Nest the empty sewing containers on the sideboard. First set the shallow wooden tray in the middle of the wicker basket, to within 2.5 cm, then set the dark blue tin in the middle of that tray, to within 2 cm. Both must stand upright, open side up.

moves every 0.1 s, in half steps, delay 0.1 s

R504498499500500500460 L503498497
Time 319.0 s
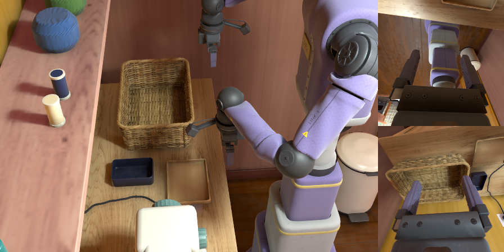C544 R514709538500600500506500400068e561661568 L522730459500600500494500600068e554686413

R502496493500496500500 L500490494
R501494485500490500500 L495474487
R501490474500482500500 L491454478
R501484463501474502500 L487434466e476468473
R500482457501470502500 L487418460e467446459
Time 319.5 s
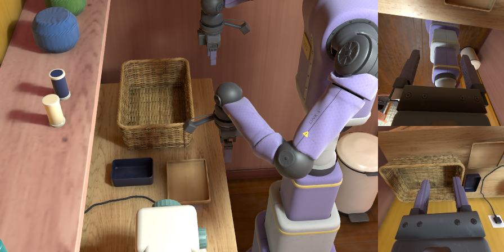C544 R513707533500600500519500402028e559663566 L519721455500600500494500600068e552682409

R501482452500466500500 L490410457e464430452
R501480452500466500500 L496406457e470422450
R499480453500466500500 L502406456500500500500e477418453
R499480453500464500500e463500476 L509406458e487414456
R501480452500464500500e462490478 L514406458e497414458
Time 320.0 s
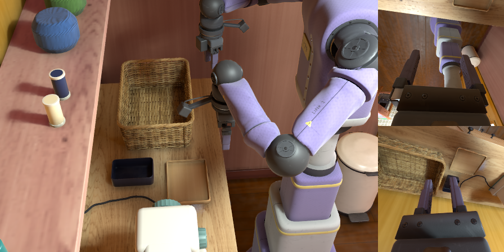C544 R512702520500600501550501413028e551666560 L518695443499600500494500600068e545660396

R501480452500466500500e461488477 L518408459e506416461
R499482453500466500500e462488474 L523414461e514418464
R499482453500466500500e462486474 L523430470e518432474
R499480453498466501500e463484471 L518450480e514454482
R500480455497464499500e465486471 L513470489e508474493
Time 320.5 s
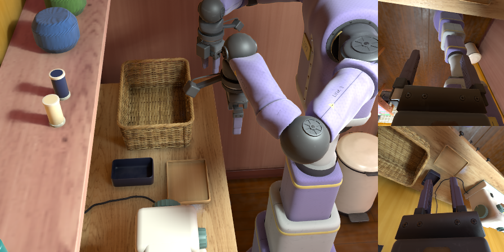C544 R512697507500600501576501435028e540662553 L523675434499600500494500600068e550641387

R500482455500464500500e464480469 L507488495
R500482455500466500500e464476469
R500480455498466501500e468478467
R500480455498466501500e469476465
R500480455500464500500e468468463
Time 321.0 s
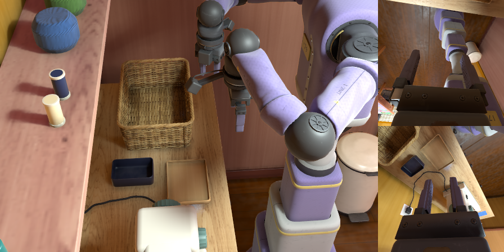C544 R511693495500600500592500461028e533657547 L523673434500600500494500600068e550640386

R500480455500464500500e471472460
R500480455500466500500e476478460
R500482457498468501500e480484459
R499484460498468501500e483486462
R500486466500474500500
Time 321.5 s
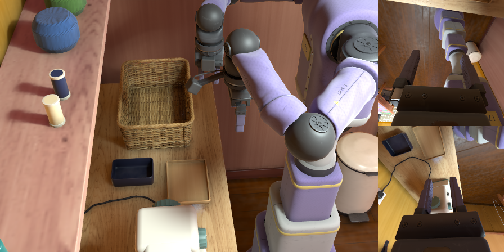C544 R510688481500600500600500496028e525650534 L523673433500600500494500600068e550640386

R501488476500482500500
R502492489498490501500
R504498499498496501500
hold
hold
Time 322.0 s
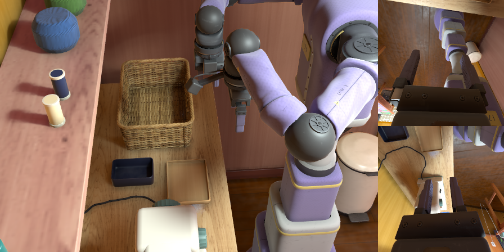C544 R509686478500600500600500506028e524649531 L523673433500600500494500600068e550640386

hold
hold
R503498503
R504498505e499490503 L506498504
Re499490503 L506496504
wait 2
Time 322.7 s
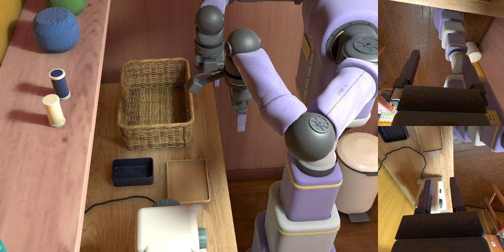C544 R509686478500600500600500505028e524647532 L524673434500600500494500600068e550640386

hold
R503500503 L503502503
R503506503e500514496 L503506503
R503514501e500524496 L503514503e497520503
R503520501e499528496 L503520501e495532504
R503528503e499534496 L503526501e495538504
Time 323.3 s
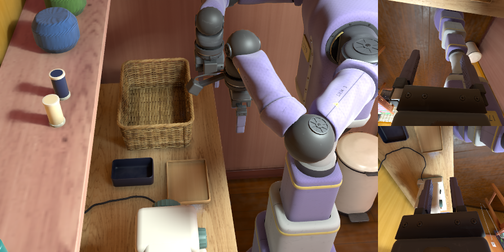C544 R509688478500600500600500505028e524652531 L524676434500600500494500600068e550644386

R503534503e499540496 L503534503e495542504
R503538503e499546496 L503540503e494546502
R503544503e499550496 L503546503e496550501
R503552501e499552496 L503550501e496552501
R503550501e499552496 L503548501e496552501
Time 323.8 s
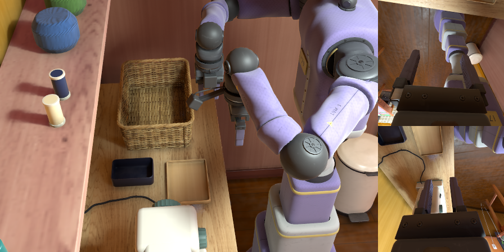C544 R509700478500600500600500505028e524665531 L524687434500600500494500600068e550657386

R503542503e499550496 L503542503e494550502
R503538503e499546496 L503540503e494548502
R503540503e499542496 L503538503e494544502
R503538501e497540497 L503536501e494542502
R503540501e497544497 L503540501e494546502
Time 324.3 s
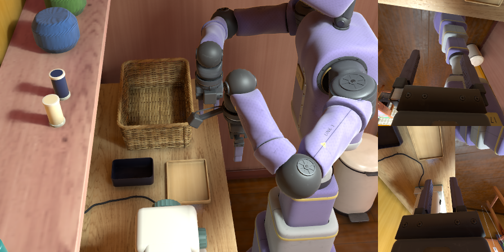C544 R510712478500600500600500505028e523678531 L524699434500600500494500600068e549669387

R503542503e497548497 L503544501e494548502
R503544503e497548499 L503544503e494548502
R503544501e497548497 L503542503e494548502
R503544501e497548497 L503544503e494548502
R503540503e497546497 L503542501e494548502
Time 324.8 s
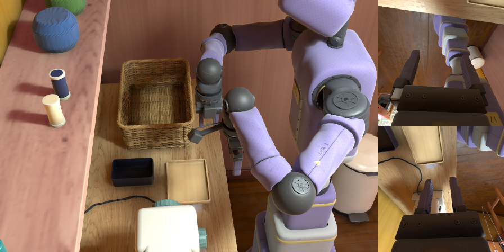C544 R510725478500600500600500505028e523691531 L524712434500600500494500600068e548683386

R503540503e497546497 L503540501e494548502
R503540501e497544497 L501538504e493546503
R503542501e497544497 L501540504e494544502
R503540503e497544499 L503540501e496544501
R503538503e497542499 L503538501e496542501
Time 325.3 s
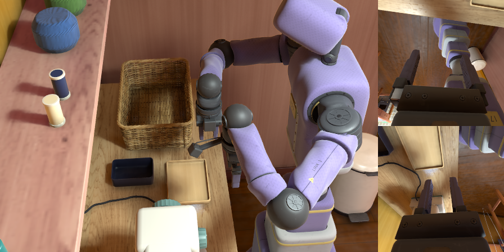C544 R510737478500600500600500505028e522704531 L524724434500600500494500600068e547695386

R503532501e495538498 L503532503e494538502
R503536501499500498500e495540498 L503536503e494542502
R501540502e497544497 L503540501e494544502
R501538502500500500500e497542497 L503538501e494542502
R503534503e495538498 L503534501e494540502
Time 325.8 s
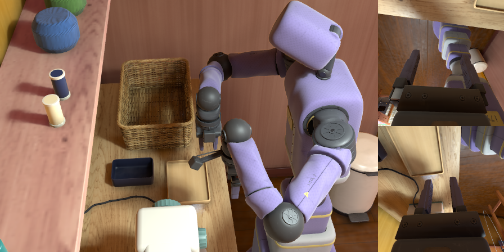C544 R509747478501600500600499505028e521715531 L524734434500600500494500600068e547706386

R503536503e495540498 L503534501e492542501
R503540501e495546498 L503538503e492544501
R503544501e495548498 L501544504e494548500
R503542501e495548498 L501544502e494548500
R503540503e495546498 L503540501e494548500
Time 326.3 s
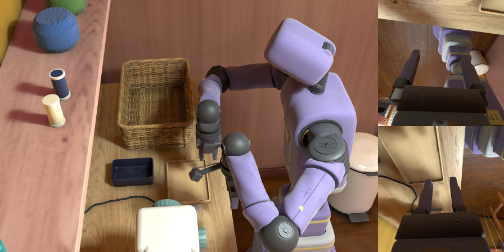C544 R510758478500600500600500505028e520725531 L524744434500600500494500600068e546716386

R503540503e495546498 L503540501e494548500
R501542502e495546498 L503542503e492548501
R503538501e495546498 L503538503e492546501
R503532501e494542496 L503532501e492542501
R503526501e492536497 L503526501e490538502
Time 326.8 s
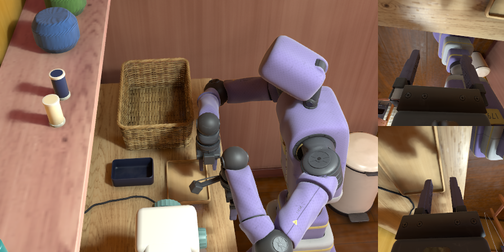C544 R510770478500600500600500505028e519740530 L524757434500600500494500600068e544731386

R503518501e495526498 L503518501e493528503
R503510503e497516499 L503510503e494516502
Re499508498 Le496508501
R503502501
hold
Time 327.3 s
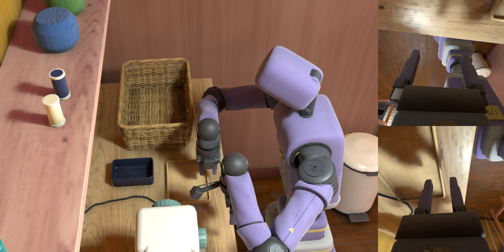C544 R510773478500600500600500505028e518744530 L524760434500600500494500600068e543735386

hold
hold
R503510501
R503522501e502500506
R503532501e502496510
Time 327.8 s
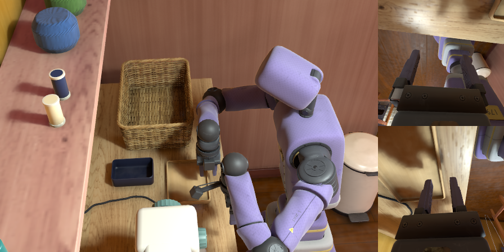C544 R510776478501600500600499506028e518745530 L524761434500600500494500600068e543735386

R503534501e502496510
R503528503e501496508
R503520501e501500502
R501510502
hold
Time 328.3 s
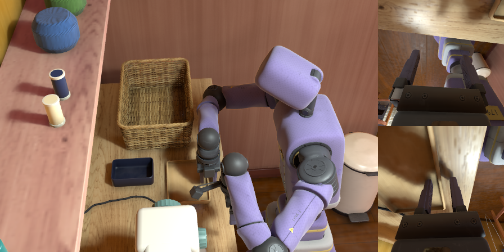C544 R510783478500600500600500505028e518744532 L524761434500600500494500600068e543735386

hold
R503500501501500502472
hold
R503498501
hold
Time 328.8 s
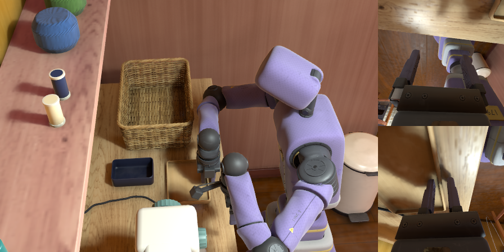C544 R510783478500600501600500505012e518744532 L524761434500600500494500600068e543735386

hold
hold
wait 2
R503482501e494480502
R503460501e489458500
R503436501e487436501
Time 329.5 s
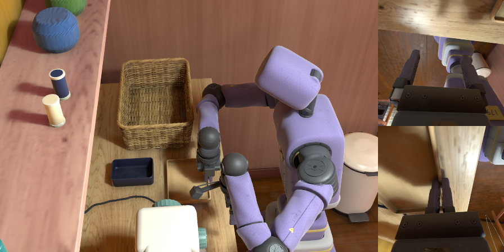C544 R510779478500600501600500505004e517740532 L524761434500600500494500600068e543735386

R503416501e489422500
R501402502e495418498
R501398504e502416499
R499400513e511418506 Le498504501
R491408527e518432519
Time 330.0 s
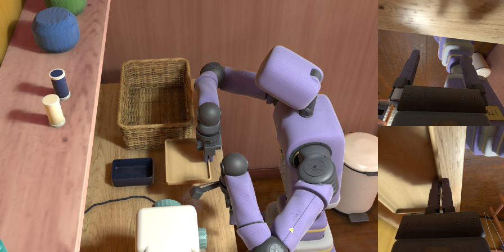C544 R509753479500600500600500505004e517717533 L524761434500600500494500600068e543735386

R481438557e527454541
R473470584e531484563
R467490597e532504565
R464498600e533506558
R464502600e536504553
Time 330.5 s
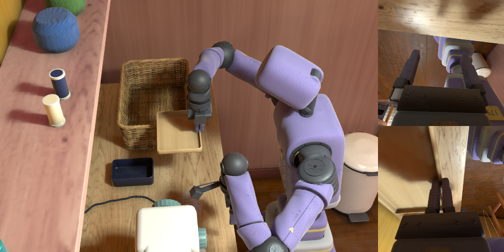C544 R501744500500600500600500506004e526711548 L524761434500600500494500600068e543735386

R466500599e533510545
R466500599e526512535
R465502597
R465502597
R466502599
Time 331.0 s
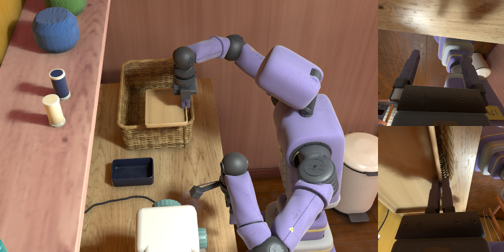C544 R491744527500600499600500506004e534714559 L524761434500600500494500600068e543735386

R465508597
R468518594
R472538582
R477552567
R485548549
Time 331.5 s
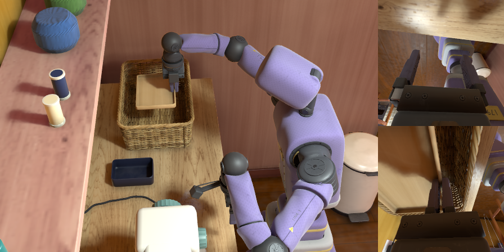C544 R482751551500600499600500505004e536718561 L524761434500600500494500600068e543735386

R493536531
R497520514
hold
hold
hold
R504498499
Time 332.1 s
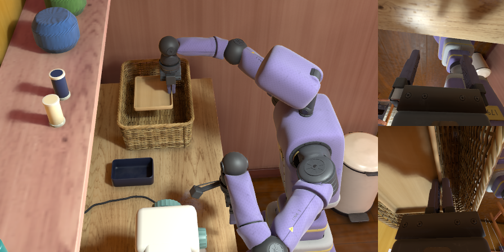C544 R481756555500600500600500505004e536720562 L524761434500600500494500600068e543735386

hold
R505498496
R504498494
hold
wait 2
R504514499
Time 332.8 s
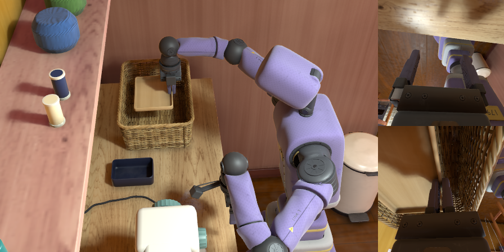C544 R481756554500600500600500505004e536720562 L524761434500600500494500600068e543735386

R504536499
R502560499e496514501
R502576499
R504572499
R504560499
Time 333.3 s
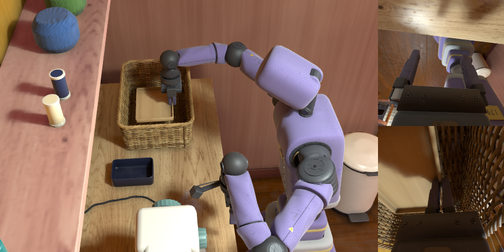C544 R481771554500600500600500505004e537724563 L524761434500600500494500600068e543735386

R504544499
R504528499500500500518
R504512499
hold
hold
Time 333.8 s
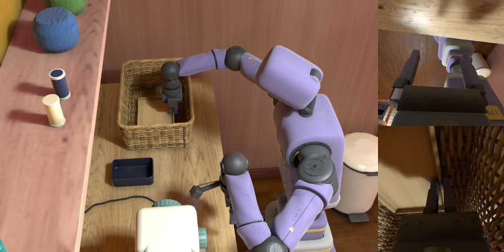C544 R481781554500600500600500505021e537728563 L524761434500600500494500600068e543735386

hold
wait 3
R501480497500500500506
R502460495
R501438485503492501500
R498424473505484502500
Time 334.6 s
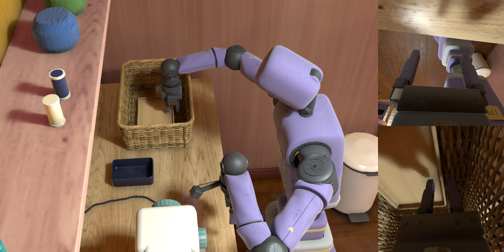C544 R481775554500600500600500506028e537725563 L524761434500600500494500600068e543735386

R492430458509476501500
R489444444511468500500
R487452439511466502500
R488454440510466505500e469472465
R488454440510466505500
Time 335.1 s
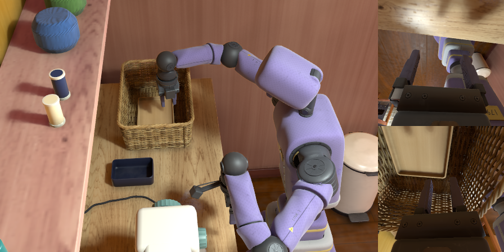C544 R477758541497600509595500533028e530718556 L524761434500600500494500600068e543735386

R488456440510466505500
R488460440508466505500
R488464440509466507500
R486472441509466507500
R486482441507466508500
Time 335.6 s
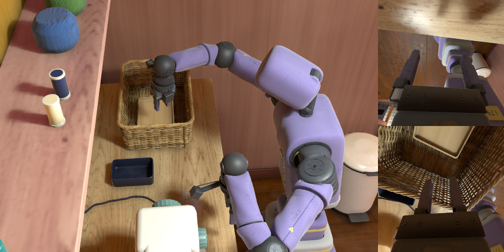C544 R473748526489598516581500559028e525714548 L524761434500600500494500600068e543735386

R486490441507466508500
R488496442507466508500
R488498440505466509500
R486498441504466511500
R486502441504466511500e486496465
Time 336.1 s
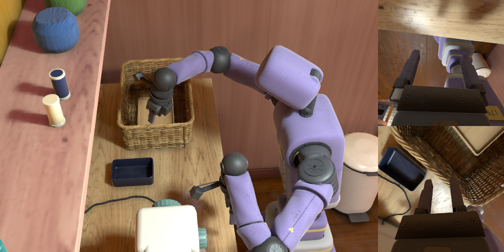C544 R469745509476595518557499582028e520712539 L524761434500600500494500600068e543735386

R486508441504466511500
R488520440504466511500
R488532440504464511500
R486546441502464510500
R486556441500466511500
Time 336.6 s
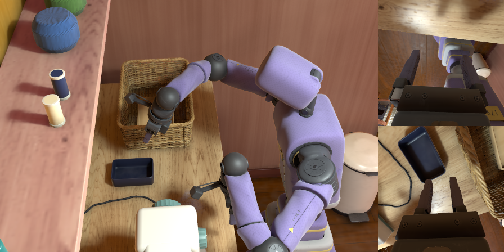C544 R463751490460591511524499597028e516715529 L524761434500600500494500600068e543735386

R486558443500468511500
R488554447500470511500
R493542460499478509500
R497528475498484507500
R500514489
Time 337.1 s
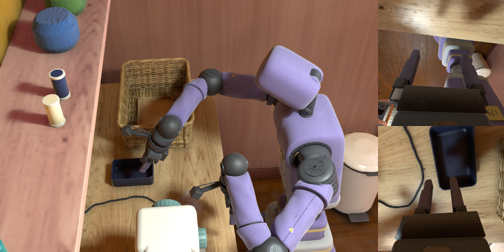C544 R460765476451587499498499600028e514722524 L524761434500600500494500600068e543735386

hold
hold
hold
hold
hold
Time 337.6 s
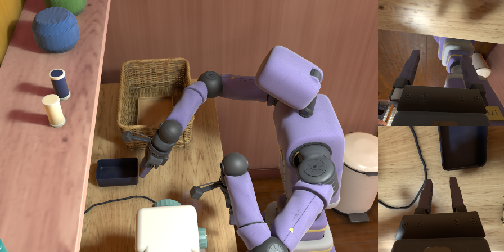C544 R459766475450587498495500600028e514723524 L524761434500600500494500600068e543735386

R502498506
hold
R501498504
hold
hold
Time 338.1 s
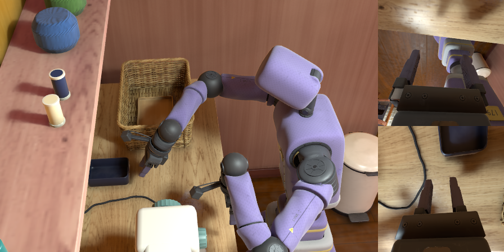C544 R459766476450587498495500600028e514723524 L524761434500600500494500600068e543735386

R484498502499500503500
R462498502500500506500
R435498504499500509500
R418502504498500511500
R438528505500500511500
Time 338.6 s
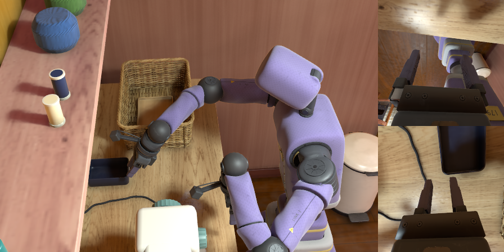C544 R445767476446584497495500600028e513725515 L524761434500600500494500600068e543735386

R467552504501500508500
R489550504
R500536504
R504518505
hold
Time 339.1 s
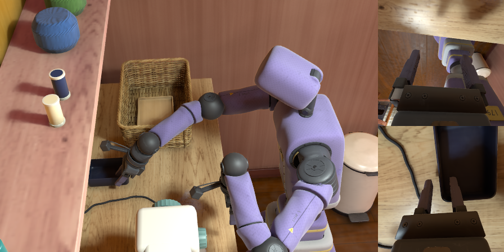C544 R440778476443582498495499600028e514732509 L524761434500600500494500600068e543735386

hold
R507498502500500500472
hold
hold
hold
hold
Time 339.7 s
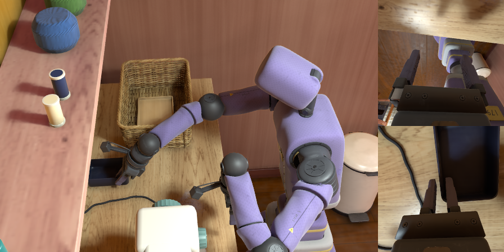C544 R440778476443582498495499600008e514732509 L524761434500600500494500600068e543735386

hold
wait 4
R510498505
hold
hold
hold
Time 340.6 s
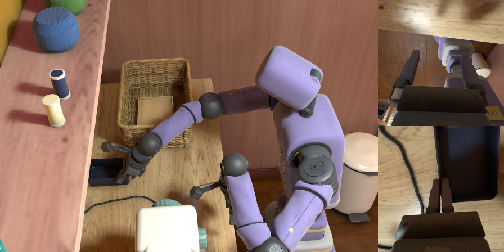C544 R440778476443582498495500600002e514732510 L524761434500600500494500600068e543735386

R515482505
R526462505e498474527
R536440505e499458535
R545422504
R549410505
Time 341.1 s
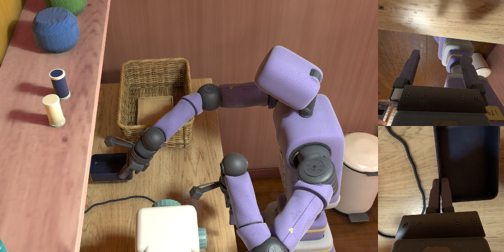C544 R446768476443582498495500600002e513723519 L524761434500600500494500600068e543735386

R552406508500502500500
R553406514500508500500
R549410522500514500500
R538428532500524500500
R525450542499532498500
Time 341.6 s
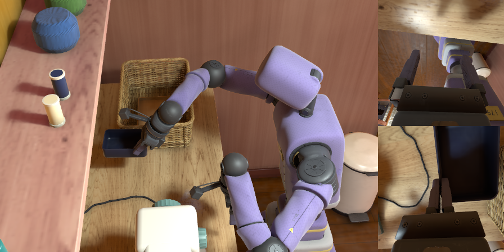C544 R459744480442582502504500600002e517711527 L524761434500600500494500600068e543735386

R511474545500536500500
R506490547500538500500
R503496546500536500500
R503498546500536500500
R503498546500536500500
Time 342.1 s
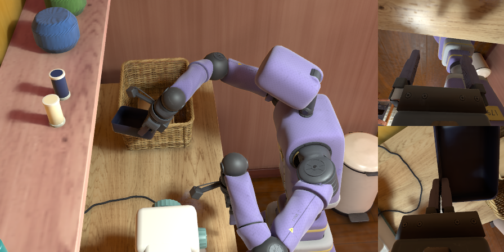C544 R461739492447582521537500593002e518709528 L524761434500600500494500600068e543735386

R501498547501536502500e500494494
R503498546503536501500
R504498543500536500500
R504498543500536500500
R505500545500536500500
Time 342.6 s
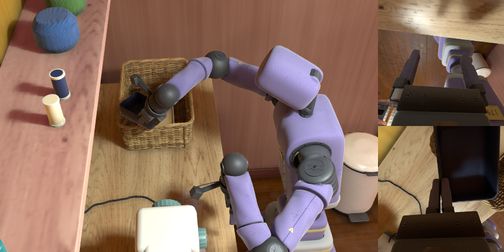C544 R460739503456582536564500577002e518708528 L524761434500600500494500600068e543735386

R505500545500536500500
R504498543502536499500
R504498543502536499500
R504500543501536502500
R505502545501536502500
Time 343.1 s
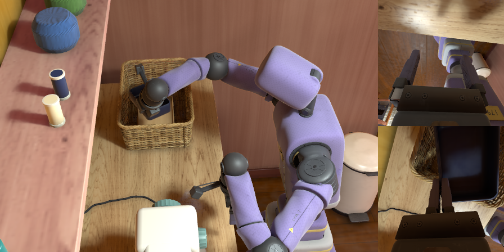C544 R461739516473582550588500547002e517709527 L524761434500600500494500600068e543735386

R506510547500534500500
R501532553500530500500
R498552556500524500500
R500550545500514500500
R503536529503506501500
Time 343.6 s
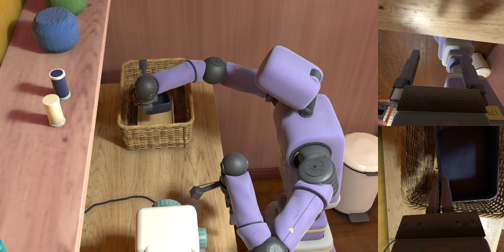C544 R460746529488582556598500522002e516713528 L524761434500600500494500600068e543735386

R505518513
R505504502500500500500
hold
hold
hold
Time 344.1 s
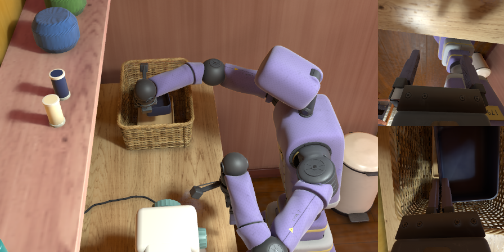C544 R460752533489582556598500519002e516716530 L524761434500600500494500600068e543735386

hold
R504498499
hold
R504500499
hold
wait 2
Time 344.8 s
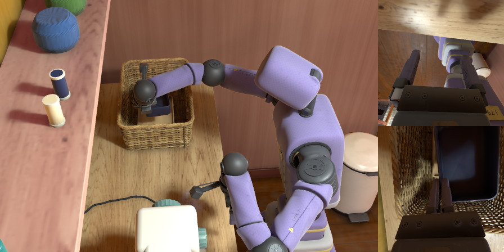C544 R459752532489582556598500519002e516716529 L524761434500600500494500600068e543735386

R504514509
R502534521
R499556535
R497572542
R498570539
